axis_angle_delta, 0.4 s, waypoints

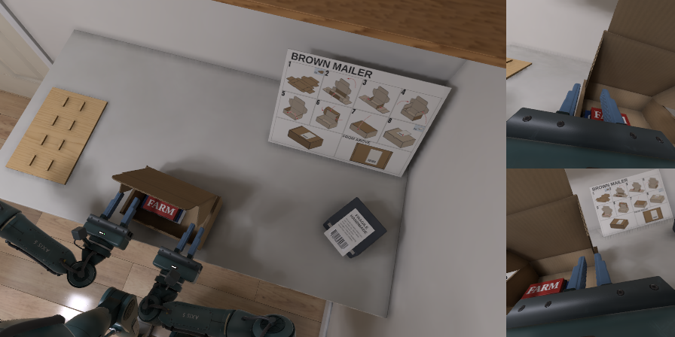R 420 -100 900, 100 -1 -9, -1 -100 -1, 16. L 424 103 905, 100 1 -10, 2 -100 2, 38. Base. Camera 321 -297 1792, 33 13 -93, 39 -92 0

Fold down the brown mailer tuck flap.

right position: -2.5 -4.2 1.0; rotation: -0.80 0.59 -0.12 16.4
left position: -5.0 3.6 -0.4; rotation: 0.15 0.92 0.37 11.7; gripper: 7.0
base: 0.0 0.0 0.0
